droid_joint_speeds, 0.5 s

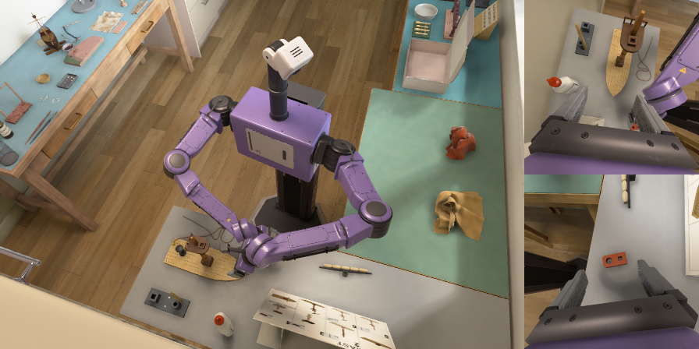R joints 92 8 65 91 111 47 -67, 371 145 68, -27 50 -82, 88 47 -1, 90. L joints 110 46 80 95 97 80 -55, 545 101 300, 10 -49 -87, -98 -20 0, 82. Torso joints 810. Base. Camera 768 409 1380, -43 -31 -85, -49 87 -7

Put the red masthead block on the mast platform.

[-0.03, -0.04, 0.01, -0.06, 0.00, 0.04, -0.06, 0.05, 0.00, 0.00, 0.00, 0.00, 0.00, 0.00, -0.01, 0.13, 0.000, 0.000, 0.000, 0.000]
